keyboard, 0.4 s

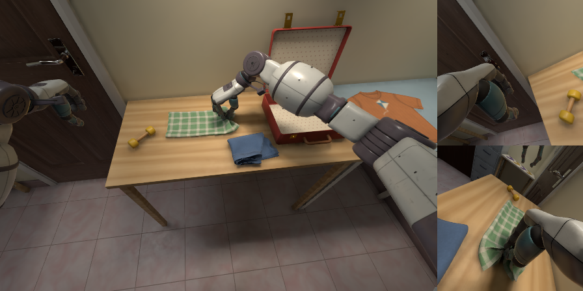R 20 561 567, -2 100 0, -100 -2 -7, 0, tips 21 38 152, 29 55 152, 7 53 151. L -460 414 431, -6 98 20, 28 21 -94, 41, tips 22 -27 153, 29 -88 155, 6 -88 155. Base. Head -6 54. Camera 600, 0 81 59, 100 0 0

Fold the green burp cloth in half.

R> a8 r23 w1 l3
